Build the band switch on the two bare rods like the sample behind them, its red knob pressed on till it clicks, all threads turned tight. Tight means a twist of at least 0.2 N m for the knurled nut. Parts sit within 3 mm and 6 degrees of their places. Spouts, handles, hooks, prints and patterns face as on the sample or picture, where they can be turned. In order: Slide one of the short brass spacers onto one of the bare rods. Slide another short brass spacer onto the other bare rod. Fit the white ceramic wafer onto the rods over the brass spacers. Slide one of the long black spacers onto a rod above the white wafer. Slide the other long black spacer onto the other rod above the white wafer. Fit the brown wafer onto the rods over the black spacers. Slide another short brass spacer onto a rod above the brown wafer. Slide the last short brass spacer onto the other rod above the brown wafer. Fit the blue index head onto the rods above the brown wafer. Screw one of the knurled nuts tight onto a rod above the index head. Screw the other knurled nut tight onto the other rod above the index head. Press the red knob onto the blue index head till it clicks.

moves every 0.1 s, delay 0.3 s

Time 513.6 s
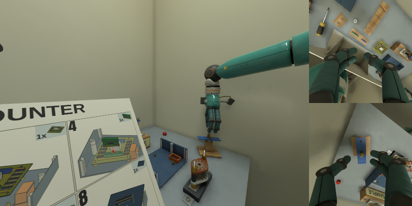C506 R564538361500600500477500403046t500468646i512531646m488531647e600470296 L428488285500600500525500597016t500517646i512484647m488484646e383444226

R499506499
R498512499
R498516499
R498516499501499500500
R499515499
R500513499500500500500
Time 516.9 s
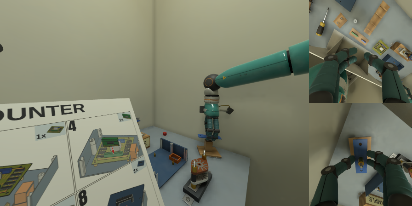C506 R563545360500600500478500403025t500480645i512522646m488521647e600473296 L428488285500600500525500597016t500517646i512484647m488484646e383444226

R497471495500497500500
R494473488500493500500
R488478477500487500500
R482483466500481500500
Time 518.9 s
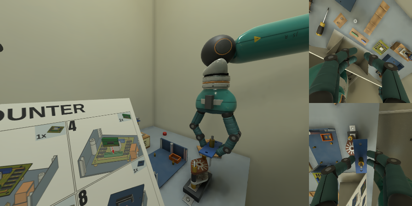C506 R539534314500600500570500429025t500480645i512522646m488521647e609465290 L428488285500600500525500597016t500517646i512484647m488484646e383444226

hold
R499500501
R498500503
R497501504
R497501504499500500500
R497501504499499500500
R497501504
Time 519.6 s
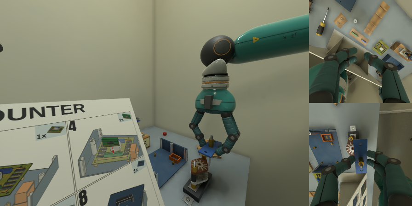C506 R538534315500600500570500428025t500480645i512522646m488521647e608465291 L428488285500600500525500597016t500517646i512484647m488484646e383444226

R497501504
R497501505499500500500
R497501505e495498503
R497501504
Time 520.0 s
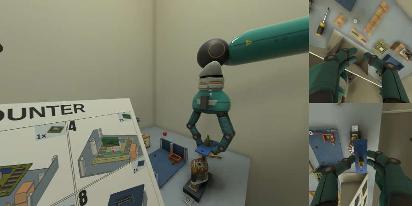C506 R537534316500600499571499429025t500480645i512522646m488521647e606466292 L428488285500600500525500597016t500517646i512484647m488484646e383444226

R496501504
R496501504499499500500
R497501504
R498502504t500514495i500488496
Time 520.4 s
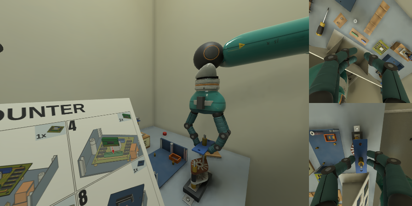C506 R536535318500600498570498429025t500480645i512522646m488521647e604466293 L428488285500600500525500597016t500517646i512484647m488484646e383444226

R498503503
R499504501
R500505500
R500505500
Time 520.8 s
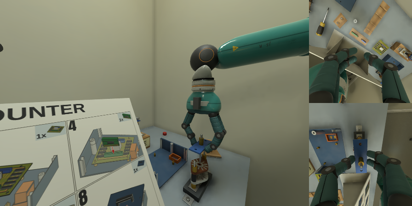C506 R535536320500600497571497430025t500480645i512522646m488521647e602467294 L428488285500600500525500597016t500517646i512484647m488484646e383444226

R500505500
R501505500
R501505500
R500505500
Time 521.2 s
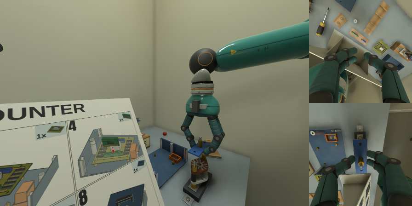C506 R534538320500600497571498430025t500480645i512522646m488521647e602468294 L428488285500600500525500597016t500517646i512484647m488484646e383444226

R500505500
R500505500
R500505500
R500506500
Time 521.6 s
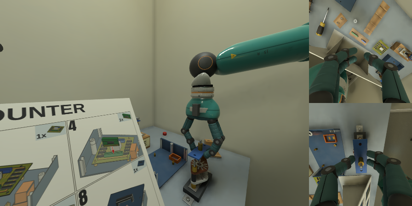C506 R534540320500600497571497430025t500480645i512522646m488521647e602469295 L428488285500600500525500597016t500517646i512484647m488484646e383444226

R500506500
R500505500
R500504500
R500505500
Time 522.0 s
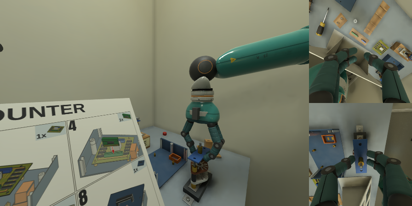C506 R535543320500600497571498430025t500480645i512522646m488521647e602470295 L428488285500600500525500597016t500517646i512484647m488484646e383444226

R500505500
R500505500
R500505500
R500505500
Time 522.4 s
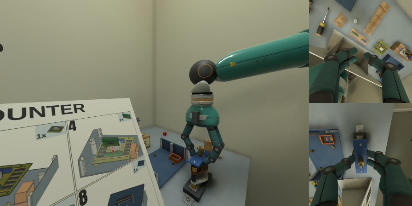C506 R535545320500600497571497430025t500480645i512522646m488521647e602471295 L428488285500600500525500597016t500517646i512484647m488484646e383444226

R500504500
R500499500
R500499500
hold
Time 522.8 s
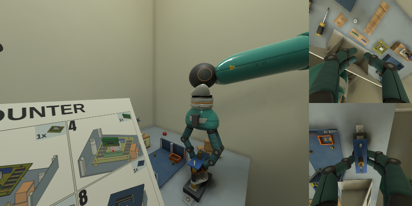C506 R535547320500600497571498430025t500480645i512521646m488521647e602472295 L428488285500600500525500597016t500517646i512484647m488484646e383444226

hold
hold
hold
Rt500508498i500493498m500493498
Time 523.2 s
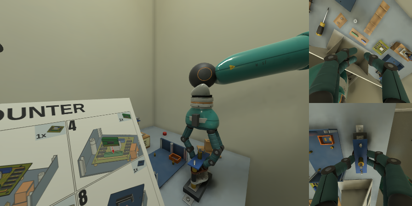C506 R535546320500600497571498430025t500479645i512521646m488521647e602472295 L428488285500600500525500597016t500517646i512484647m488484646e383444226

R500499500t500501500i500499500m500499500
Rt500499500i500501500m500501500
R500498500t500498500i500503500m500503500
R500493500t500497500i500504500m500504500
R500487500t500494500i500506500m500505500
R500481500i500504500
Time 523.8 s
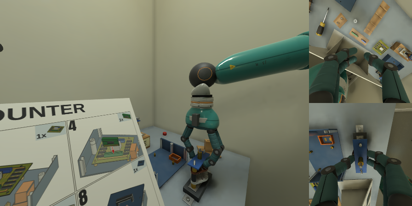C506 R535546320500600497571498430028t500478646i512523646m488523647e602472295 L428488285500600500525500597016t500517646i512484647m488484646e383444226

R500477500i500502500
R500480500
R500486501
R500493500
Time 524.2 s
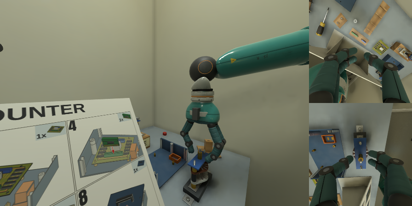C506 R535540320500600497571498430038t500472646i512528646m488527647e603468294 L428488285500600500525500597016t500517646i512484647m488484646e383444226

hold
hold
hold
R500493500 L493504498500498500500t500508500i500492500m500492500
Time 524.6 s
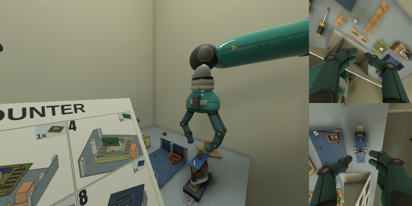C506 R535535320500600497571498430040t500471646i512528646m488528647e603466294 L427488285500600500525500597016t500517646i512484647m488484646e383444226

R499484500 L483510496500495500500t500511500i500489500m500489500
R496472498500499500500 L471516493500491500500
R494463496500498500500 L462521491500487500500
R492456495501497500500 L456526489500482500500i500497500
R491453495501497500500 L454527488500479500500
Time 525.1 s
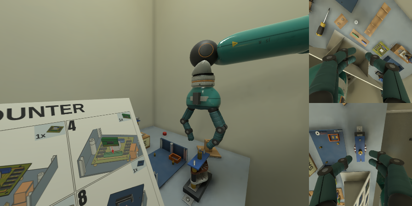C506 R534530320500600497571498430040t500471646i512528646m488528647e603464294 L423491284500600500520500598030t500524646i512477647m488477646e380446222

R491451495501497500500e492477499 L452527488500477500500
R492451495501497500500 L452528489500475501500
R493455495500497500500 L453528489500473501500
R493461496500498500500 L452527488500472501500
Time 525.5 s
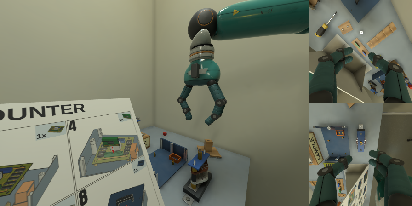C506 R531510318500600498574499433040t500471646i512528646m488528647e600455293 L403502279501600500492500600038t500528646i512473647m488473646e374451209

R495471497 L452527488500471501500e496505481
R497481498500499500500 L452528488501470501500e498502485
R498491499 L453527489501470501500e498504489
L452526489500470501500
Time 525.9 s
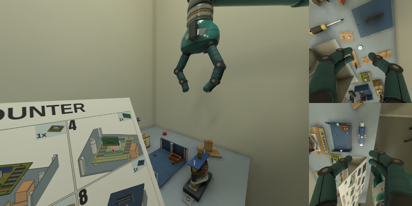C506 R528491316500600499576500435040t500471646i512528646m488528647e596448293 L382514275500600500452500588038t500528646i512473647m488473646e371454200

R500503501500500500500 L453530488499471500500
L452527489501472500500
L452527488501473501500
L453527489500475501500
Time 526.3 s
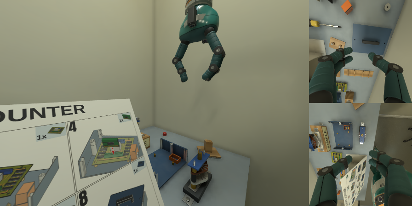C506 R527489316500600499577499436040t500471646i512528646m488528647e596447293 L361527270500600499418501558038t500528646i512473647m488473646e370458197

L453527489500476501500
L454529489500478501500
L460532491500481501500
L470534493500485501500
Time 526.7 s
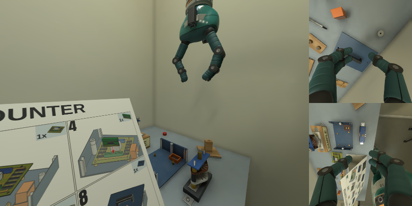C506 R527488316500600500577500436040t500471646i512528646m488528647e596447293 L340539265501600500402501521038t500528646i512473647m488473646e369463200

L483529496500491501500
L494521499500496501500
L499511500
hold
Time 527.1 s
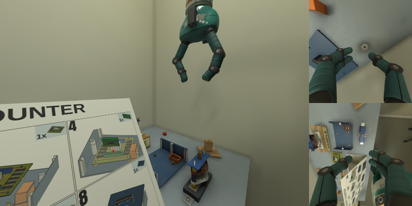C506 R527488316500600500577500436040t500471646i512528646m488528647e596447293 L324553262500600500400500494038t500528646i512473647m488473646e370473207

hold
hold
hold
hold
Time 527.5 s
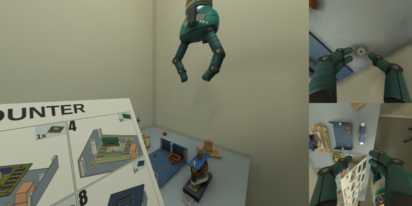C506 R527488316500600500577500436040t500471646i512528646m488528647e596447293 L324557262500600500400500493038t500528646i512473647m488473646e370475207

hold
L499501500
L499503500
L499505500
L499506500
L499506500
L500506500
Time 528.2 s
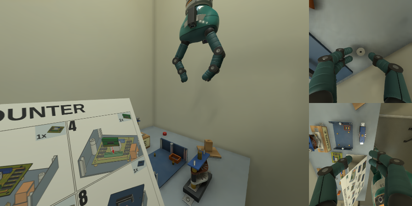C506 R527488316500600500577500436040t500471646i512528646m488528647e596447293 L323558262500600500400500493038t500528646i512473647m488473646e370475208

L500505500
L500505500
L500505500
L500506500
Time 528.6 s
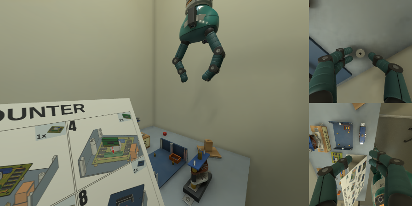C506 R527488316500600500577500436040t500471646i512528646m488528647e596447293 L323561262500600500400500493038t500528646i512473647m488473646e370477209

L500506500
L500506500
L500505501
L500500500
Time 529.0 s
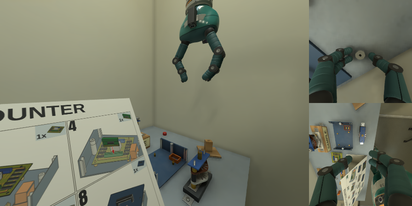C506 R527488316500600500577500436040t500471646i512528646m488528647e596447293 L323563261500600500400500493038t500528646i512473647m488473646e370479209

hold
hold
hold
hold
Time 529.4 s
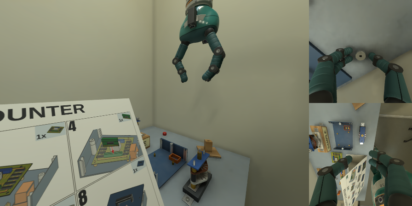C506 R527488316500600500577500436040t500471646i512528646m488528647e596447293 L323564261500600500400500493038t500528646i512473647m488473646e370479209

hold
Lt500494500i500505500m500504501
hold
Li500505500m500505500
Lt500494500i500506500m500506500
Lt500494500i500505500m500506500
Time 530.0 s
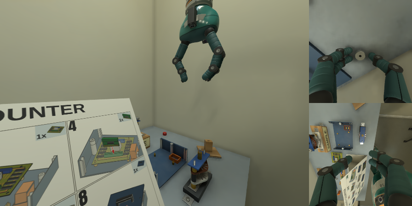C506 R527488316500600500577500436040t500471646i512528646m488528647e596447293 L323563262500600500400500493034t500525646i512475647m488474647e370479209

Li500505500m500506500
Lt500494500i500506500m500506500
Lt500497500i500506500m500506500
Lt500498499i500502499m500502499
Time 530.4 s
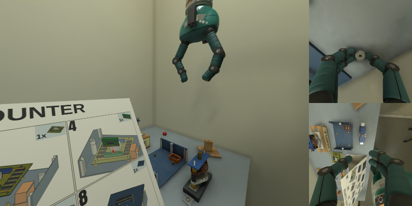C506 R527488316500600500577500436040t500471646i512528646m488528647e596447293 L323563262500600500400500493021t500518646i512481647m488480647e370479209

Lt500494497i500503498m500504498
Lt500491496i500505497m500505497
Lt500490496i500506498m500506498
L500500501i500507498
hold
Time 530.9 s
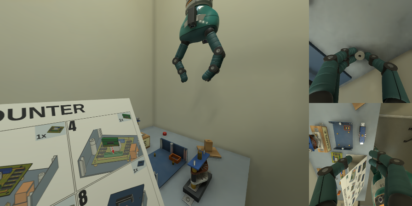C506 R527488316500600500577500436040t500471646i512528646m488528647e596447293 L323563261500600500400500493017t500517646i512483647m488483647e370479209

Lm500507498
hold
hold
L501492500
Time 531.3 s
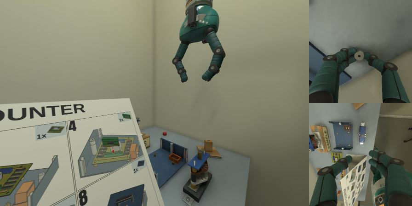C506 R527488316500600500577500436040t500471646i512528646m488528647e596447293 L323564262500600500400500493016t500516645i512483647m488483646e370479210

L503483501
L513475506500501500500
L525473512500502499500
L537476517500503499500
L545482520500503500500
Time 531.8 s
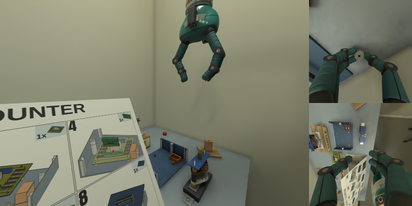C506 R527488316500600500577500436040t500471646i512528646m488528647e596447293 L326557263500600500400500493016t500516645i512483647m488483646e370474207

L548485521500504500500
L547485521500505500500
L548485521500505499500
L549485522500505499500
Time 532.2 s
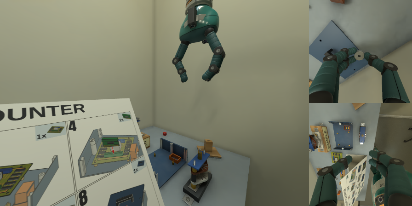C506 R527488316500600500577500436040t500471646i512528646m488528647e596447293 L344548271500600500400500498016t500516645i512483647m488483646e369467204

L549485522500506499500
L548485522500506500500e505493516
L547485522500506500500e506492519
L548485522500506499500
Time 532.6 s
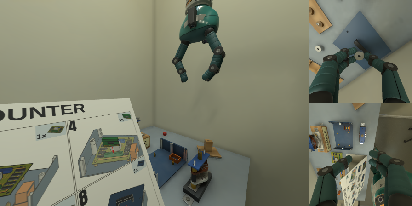C506 R527488316500600500577500436040t500471646i512528646m488528647e596447293 L365541280500600500400500507016t500516645i512483647m488483646e371464207

L548486521500507499500
L547484522500507500500
L548484522500506500500
L548485522500506499500
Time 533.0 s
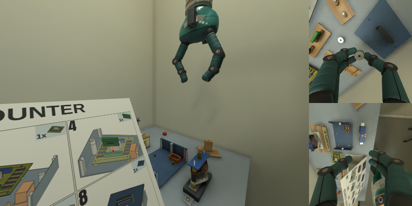C506 R527488316500600500577500436040t500471646i512528646m488528647e596447293 L386535289500600500401500516016t500516645i512483647m488483646e373461216

L548485522500507499500
L548485522500507500500e519493532
L547485521500506500500
L548484521500506499500
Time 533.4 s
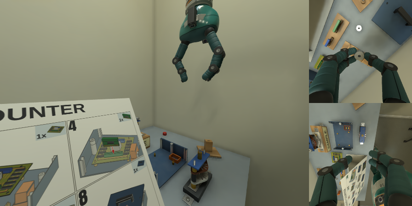C506 R527488316500600500577500436040t500471646i512528646m488528647e596447293 L408528298500600500403500526016t500516645i512483647m488483646e380460229

L548484522500507499500
L548485522501507500500
L548485521501506500500
L548485522500505500500
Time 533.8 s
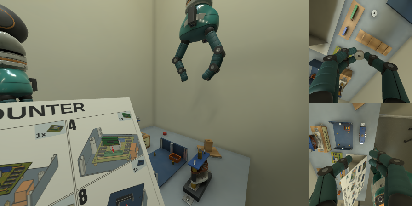C506 R527488316500600500577500436040t500471646i512528646m488528647e596447293 L429521308501600500407501536016t500516645i512483647m488483646e390458243

L548485522500505500500
L548484522501505500500
L548484521501505500500
L547485521500504500500
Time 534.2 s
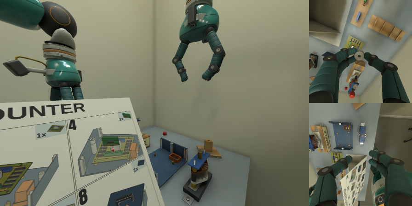C506 R527488316500600500577500436040t500471646i512528646m488528647e596447293 L450514317500600500410500543016t500516645i512483647m488483646e405456256

L542487519500503500500
L537488516501503500500
L528491513
L521493510500501500500
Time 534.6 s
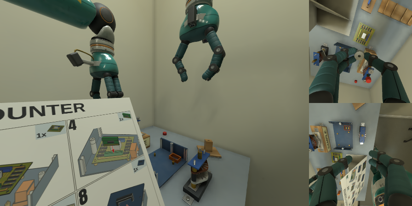C506 R527488316500600500577500436040t500471646i512528646m488528647e596447293 L470508326500600500413500549016t500516645i512483647m488483646e425454265

L511496505500501500500
L504498502
hold
hold
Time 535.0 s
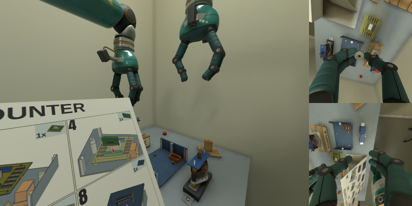C506 R527488316500600500577500436040t500471646i512528646m488528647e596447293 L480505330500600500414500551016t500516645i512483647m488483646e437453268

B499500499
B495496490
B487491473
B478486456
B472482444
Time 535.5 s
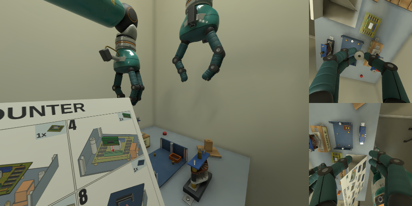C506 R527488316500600500577500436040t500471646i512528646m488528647e597447292 L480505330500600500414500551016t500516645i512483647m488483646e439453268

B470480440
L500500499 B472481444
B478485455
B486491470
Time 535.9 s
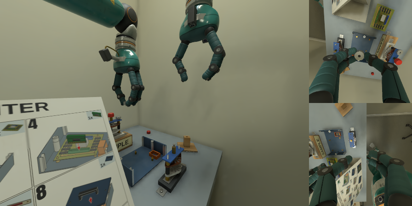C506 R527488316500600500577500436040t500471646i512528646m488528647e599447290 L480505330500600500414500551016t500516645i512483647m488483646e441453269

B494497488
hold
hold
hold
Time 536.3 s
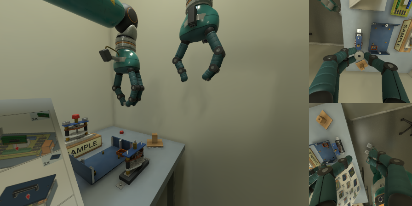C506 R527488316499600500577501436040t500471646i512528646m488528647e595447293 L480505330500600500414500551016t500516645i512483647m488483646e437453268

hold
hold
hold
hold
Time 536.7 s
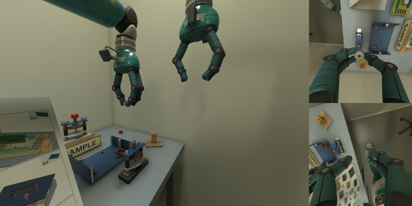C506 R527488316500600500577500436040t500471646i512528646m488528647e596447293 L480505330500600500414500551016t500516645i512483647m488483646e437453268

L500506500
L501513499
L501524499
L501533500
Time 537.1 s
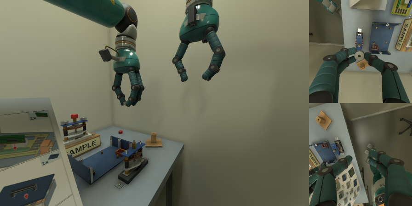C506 R527488316500600500577500436040t500471646i512528646m488528647e596447293 L480505330500600500414500551016t500516645i512483647m488483646e437454268

L501541499
L501543499
L502541499
L501535499
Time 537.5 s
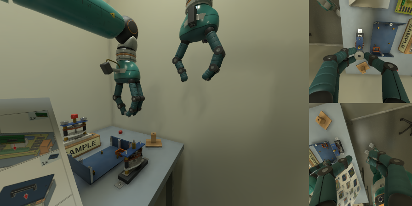C506 R527488316500600500577500436040t500471646i512528646m488528647e596447293 L480517329500600500414500551016t500516645i512483647m488483646e435461269

L500526499
L500517500500501500500
L500508500
hold
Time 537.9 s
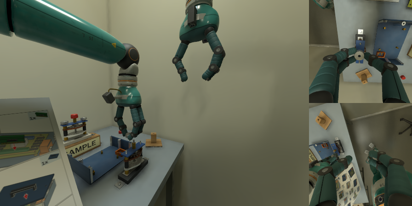C506 R527488316500600500577500436040t500471646i512528646m488528647e596447293 L481534329500600500414500551016t500516645i512483647m488483646e435468270

hold
hold
R500500500
hold
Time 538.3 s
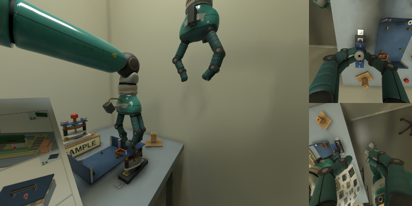C506 R527488316500600500577500436040t500471646i512528646m488528647e596447293 L481537329500600500414500552016t500516645i512483647m488483646e435470270

hold
L500500499
L499501498
L498503497
L497503496
L497503496
L497502497
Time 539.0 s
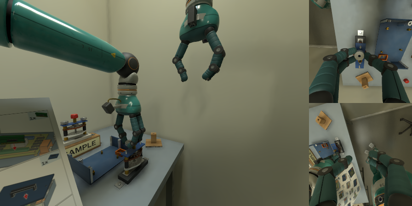C506 R527488316500600500577500436040t500471646i512528646m488528647e596447293 L480537328500600500414500552016t500516645i512483647m488483646e434470270

L498502498500498500500
L499503498500494500500
L499504499500491500500
L500503500500490500500
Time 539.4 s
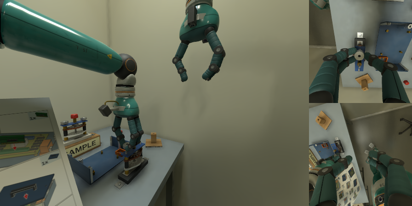C506 R527488316500600500577500436040t500471646i512528646m488528647e596447293 L479538327500600500414500550016t500516645i512483647m488483646e432470270

L500502500500490500500
L500502500500491500500
L500503500500490500500t500492498i500508497
L500505499500487500500
